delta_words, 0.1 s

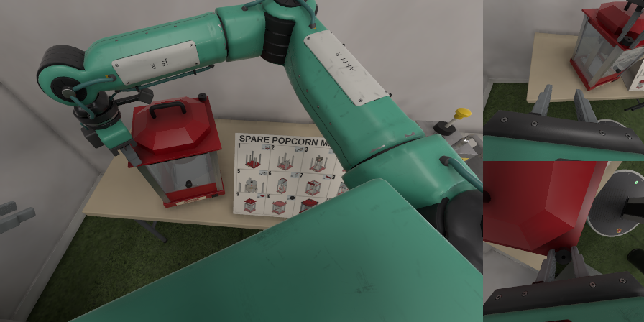R -268 375 285, 0 100 0, 66 0 -75, 27. L -469 386 150, 22 57 79, 96 0 -27, 40. Base. Head -24 54. Camera 674, 0 81 59, 100 0 0

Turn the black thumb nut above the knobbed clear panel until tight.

R right 1 down 1 away 1 ccw 14 open 15 L right 0 tipaway 0 B500500500
